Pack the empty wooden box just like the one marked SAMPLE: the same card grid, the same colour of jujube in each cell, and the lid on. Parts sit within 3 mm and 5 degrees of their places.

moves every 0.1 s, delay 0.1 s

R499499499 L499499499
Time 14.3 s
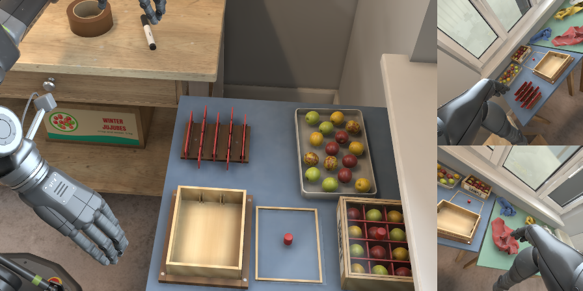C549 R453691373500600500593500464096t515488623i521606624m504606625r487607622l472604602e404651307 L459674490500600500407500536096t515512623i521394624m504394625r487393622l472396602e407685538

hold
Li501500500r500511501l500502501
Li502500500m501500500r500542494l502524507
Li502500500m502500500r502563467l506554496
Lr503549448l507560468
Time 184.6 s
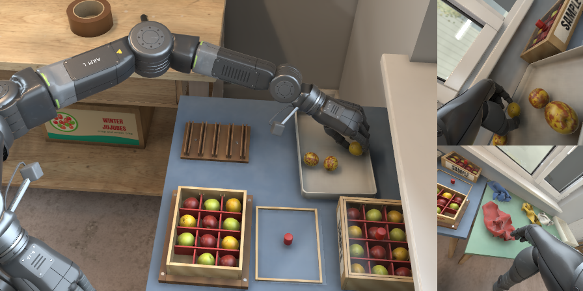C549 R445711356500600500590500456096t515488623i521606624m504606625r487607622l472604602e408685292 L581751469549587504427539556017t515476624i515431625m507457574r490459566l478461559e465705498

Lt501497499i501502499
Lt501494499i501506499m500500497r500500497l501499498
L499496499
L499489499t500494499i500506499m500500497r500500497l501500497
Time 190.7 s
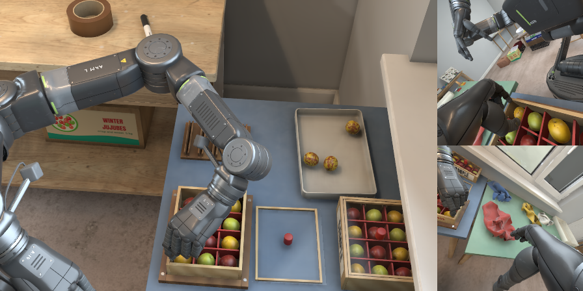C549 R445711356500600500590500456096t515488623i521606624m504606625r487607622l472604602e408685293 L487742397484598486574521564022t514479625i515428625m506457573r490460564l478461558e473699480

L499483500
L498482500
L499483499
L499488499
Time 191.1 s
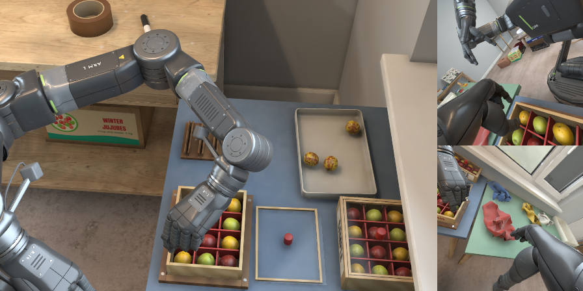C549 R445711356500600500590500456096t515488623i521606624m504606625r487607622l472604602e408685293 L487735397484598486574521564022t515479625i515428625m506457574r490460566l479461560e473696480

L499493500
hold
hold
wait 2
L501497505501496499500t500497500i500502500
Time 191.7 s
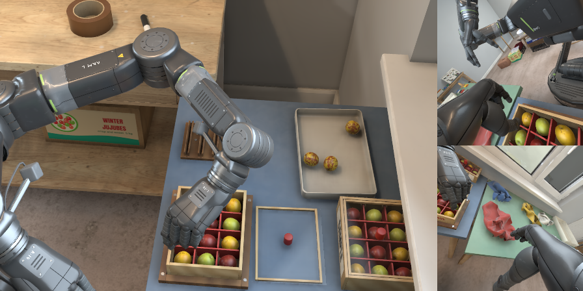C549 R445711356500600500590500456096t515488623i521606624m504606625r487607622l472604602e408685293 L487733397484598486574521564022t515479625i515428625m506457574r490460566l479461560e473695480

L503495510501491498500t500494500i500504500
L505495516502487498500i500504500
L507496520503484498500t500495500i500504500
L508497523503482498500t500495500i500504500
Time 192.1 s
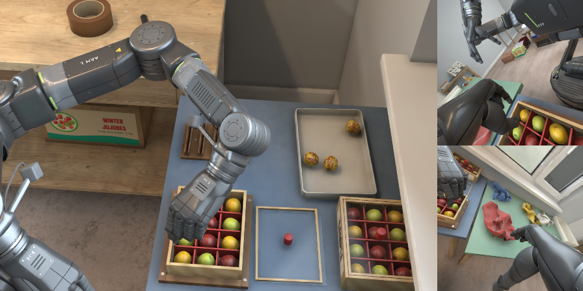C549 R445711356500600500590500456096t515488623i521606624m504606625r487607622l472604602e408685293 L489732402488598486564518574015t515474625i515431625m506457574r490460566l479461560e469693489

L509498524503481497500t500495500i500504500e486500527
L509498524504481498500t500496500i500504500e486502525
L509498524504481498500t499495500i500504500
L508500523504481498500t499495500i500505500
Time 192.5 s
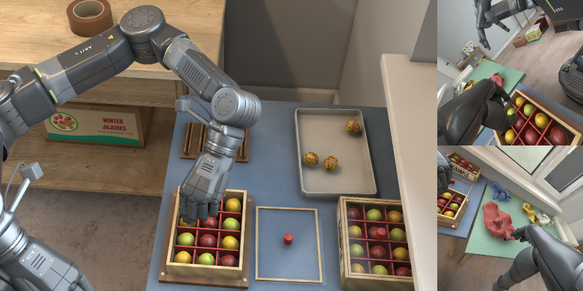C549 R445711356500600500590500456096t515488623i521606624m504606625r487607622l472604602e408685293 L494732412495599489541512590007t516468625i515436625m506457574r490460566l479461560e462693500

L508501523504481498500t499495500i500505500
L509504522504481499500t500497500i500505500
L509507521504481499500i500501500
L507511518504482500500t501494498i501505498m500500499r500500499l500500499
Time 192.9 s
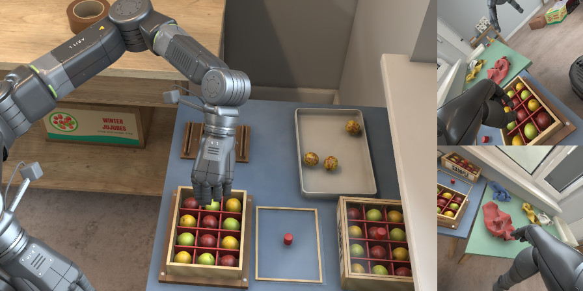C549 R445711356500600500590500456096t515488623i521606624m504606625r487607622l472604602e408685293 L498734422499600494514506599000t515463625i516442626m506457574r490460566l479461560e456694509

L505514514504483500500t500499500i500502500m500500501r499500500l500500499
L503514508503485500500t500497499i500503499m500500499
L501513504503489500500t501495499i501505499m500500497r500500497l500500498
L499507501502494500500t500502500i500500501m500500501r500500501l500500501
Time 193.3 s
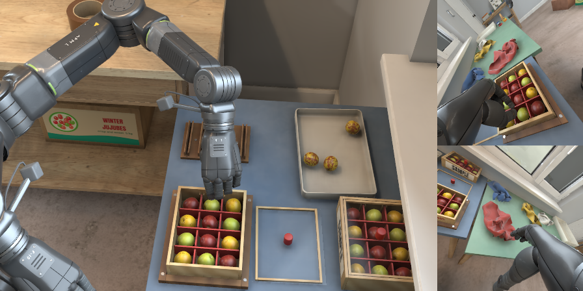C549 R445711356500600500590500456096t515488623i521606624m504606625r487607622l472604602e408685292 L501740428500600499490501600000t515460624i516445625m506457574r490460566l479461559e452695513

Lm500500502r500500501
L499499499500500499500m500500502
hold
hold
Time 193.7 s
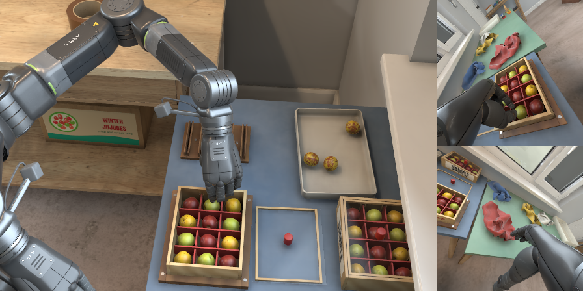C549 R445711356500600500590500456096t515488623i521606624m504606625r487607622l472604602e408685292 L501741428500600500487500599000t515462624i516444626m506457574r490460566l478461560e452695513

L500497500500496500500
L502496500500491500500
L504496500500487500500
L506497500500484500500
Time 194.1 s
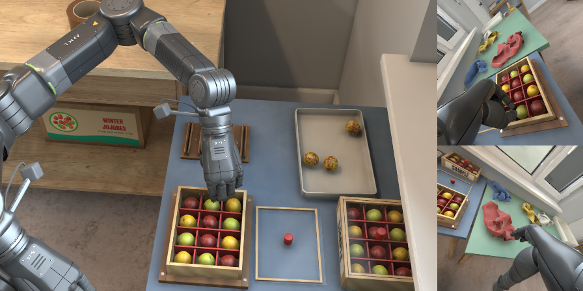C549 R445711356500600500590500456096t515488623i521606624m504606625r487607622l472604602e408685292 L502741428500600500478500598000t515462624i516444626m506457574r490460566l478461560e451694513

L508497499500482500500
L508498499500481500500
L508498499500481499500e501499499
L508498500500481499500
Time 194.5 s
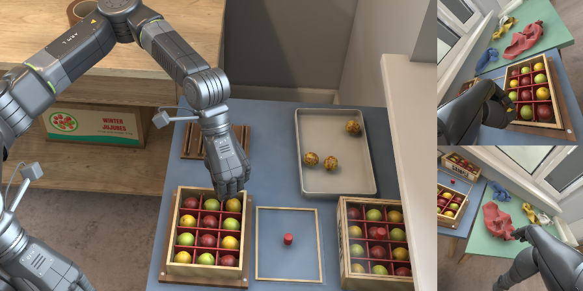C549 R445711356500600500590500456096t515488623i521606624m504606625r487607622l472604602e408685292 L505740428499600500456500590000t515462624i516444626m506457574r490460566l478461560e451693514

L508499500500481500500
L508499500500481500500
L507499499500481500500
L507499499500483499500
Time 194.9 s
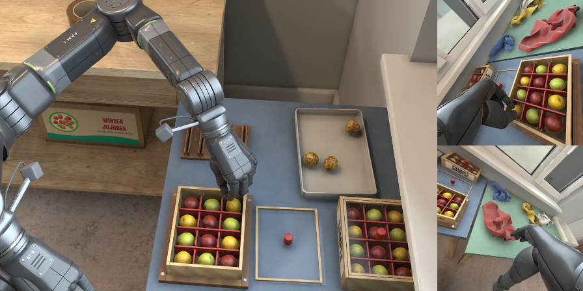C549 R445711356500600500590500456096t515488623i521606624m504606625r487607622l472604602e408685292 L510741428500600500430500572000t515462624i516444626m506457574r490460566l478461560e451691512

L505501500500486499500
L503501500500490500500
L501500500501494500500
hold
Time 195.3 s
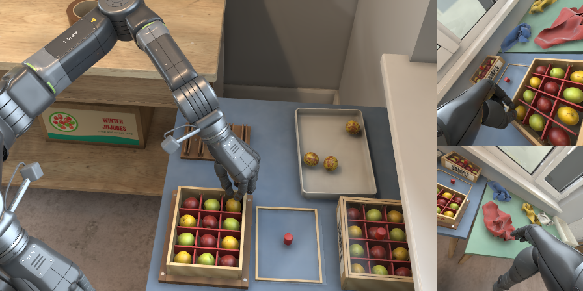C549 R445711356500600500590500456096t515488623i521606624m504606625r487607622l472604602e408685292 L512741428500600500418500557000t515462624i516444626m506457574r490460566l478461560e452690511

L498498499500500500500
hold
hold
L499502500
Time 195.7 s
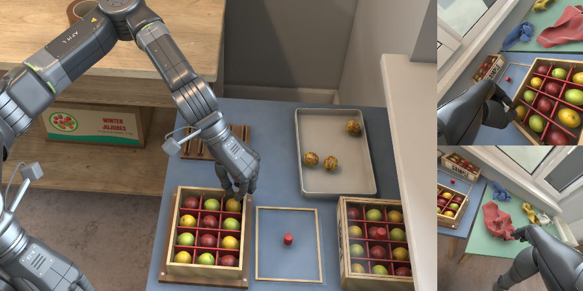C549 R445711356500600500590500456096t515488623i521606624m504606625r487607622l472604602e408685293 L512741428500600500418500557000t515462624i516444626m506457574r490460566l478461560e452690511

L499505500
L499507499
L499506499
L499505499
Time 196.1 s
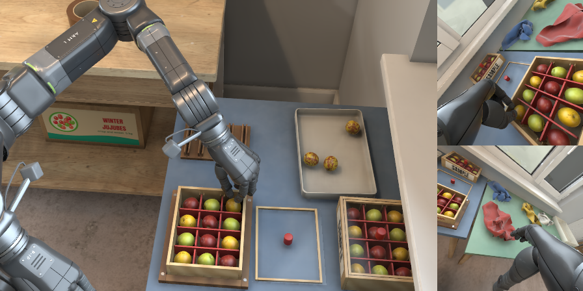C549 R445711356500600500590500456096t515488623i521606624m504606625r487607622l472604602e408685293 L512744428500600500418500557000t515462624i516444626m506457574r490460566l478461560e453690511

L499505500
hold
hold
L498499499
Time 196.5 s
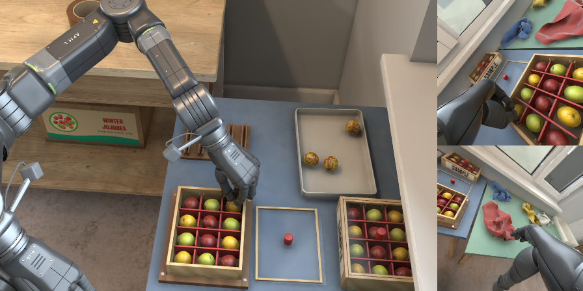C549 R445711356500600500590500456096t515488623i521606624m504606625r487607622l472604602e408685293 L512746428500600500418500557000t515462624i516444626m506457574r490460566l478461560e453691511

L497499497i500500499
L497499497
L497499497
L497499497e502502499
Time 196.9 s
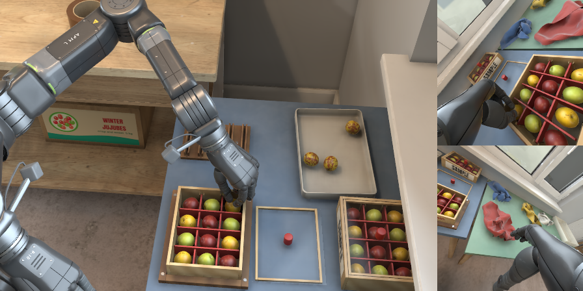C549 R445711356500600500590500456096t515488623i521606624m504606625r487607622l472604602e408685293 L511746428500600500418500557000t515463624i516444625m506457574r490460566l478461560e453690511

L497498497t500498499i500502499l500500499e503504498
Lt501494498i501506498m500500497r500500497l501500497e501500499
hold
L499495499m500500497r500500497l501499497
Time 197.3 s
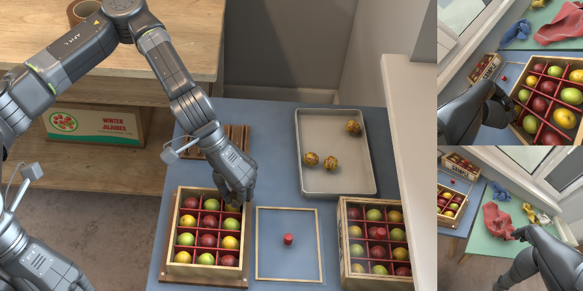C549 R445711356500600500590500456096t515488623i521606624m504606625r487607622l472604602e408685292 L511746427500600500418500557000t515460623i517447624m506457574r490460565l478461559e453691510

L499491499m500500497r500500497l501500498
L499487499m500500497r500500497l500500498
L498486499m500500497r500500497l500500498
L498486500m500500497r500499497l500499498
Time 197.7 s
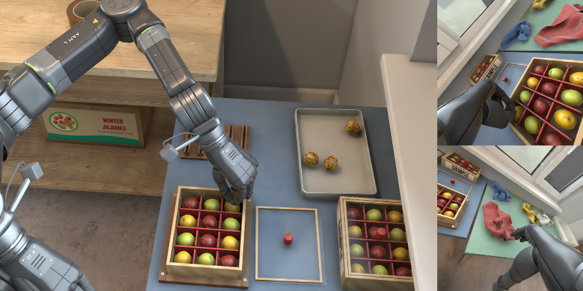C549 R445711356500600500590500456096t515488623i521606624m504606625r487607622l472604602e408685293 L511743427500600500418500557000t515460623i517448624m506456569r490460561l479461555e453690510

L499487500m500500497l500499498
L499491499m500500497
L499496499m500499498r500499499l500499499
Lt500499500i500499500m500499500r500499500
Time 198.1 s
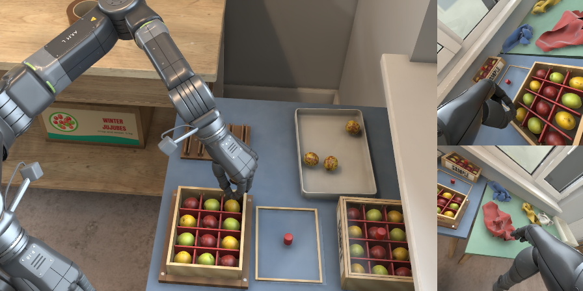C549 R445711356500600500590500456096t515488623i521606624m504606625r487607622l472604602e408685293 L510738426500600500418500557000t515460623i517448624m506456565r490459558l478459553e453688510

Lm500500501r500499501l501500501
L501498499m500500502
L507496495t500503501i499497501m500501503r500500502l501501502
L515494490500499500500t500510501i499491501m500501505l501501504
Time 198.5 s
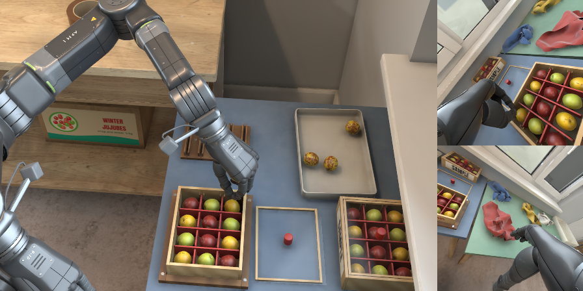C549 R445711356500600500590500456096t515488623i521606624m504606625r487607622l472604602e408685293 L512738426500600500418500557000t515460623i517446624m507456567r490458560l479459554e454688509

L524495484500498500500t500514501i499487501m500499504r500503504l500501504e517494478
L532496479500498499500t500512500i499489500m500499504r500502504e522495470
L537498476500498499500l500500502e524495464
L538501475500497500500r500500502l500500502e522496463
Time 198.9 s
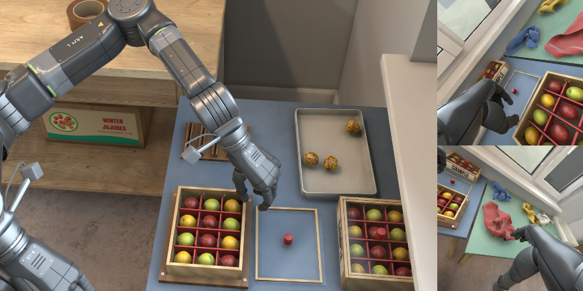C549 R445711356500600500590500456096t515488623i521606624m504606625r487607622l472604602e408685292 L525737418500600500416500554015t515474624i515433625m507455573r490461564l479460558e462685497

L535506477500497499500m500501501e521500464
L529511481500498499500r500499501e517504468
L519516488500498499500m500501501r500499501e512507478
L511518493500498499500e508509487
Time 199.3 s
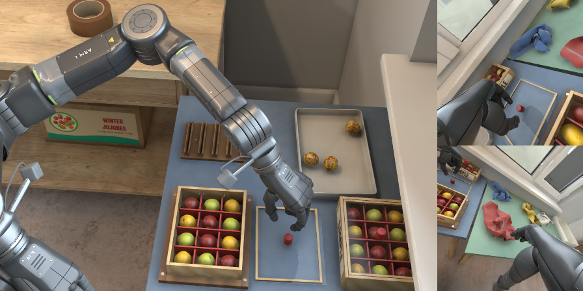C549 R445711356500600500590500456096t515488623i521606624m504606625r487607622l472604602e408685293 L538742409499600500414499551016t515475624i515432625m507456574r490460566l479460559e469686484

L504511498l500501500
hold
hold
hold
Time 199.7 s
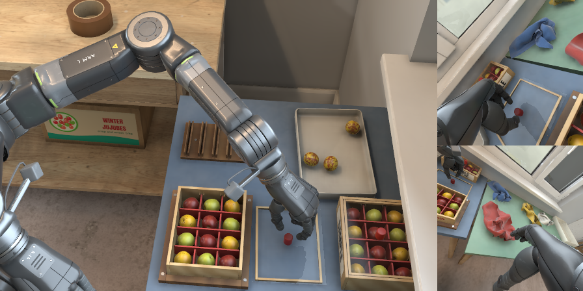C549 R445711356500600500590500456096t515488623i521606624m504606625r487607622l472604602e408685293 L539745409500600500414500551016t515475624i515432625m507457574r490460566l478461559e470687483

L498505499
L498512499
L498515499
L498512500
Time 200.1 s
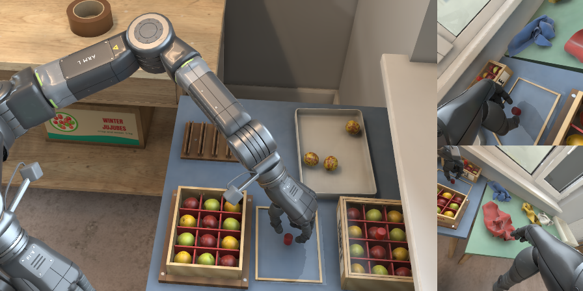C549 R445711356500600500590500456096t515488623i521606624m504606625r487607622l472604602e408685293 L539750409500600500414500551016t515475624i515432625m507457574r490460566l478461559e470689483

L498507500
hold
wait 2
Lt500496500i500504500
Lt500491501i501509501
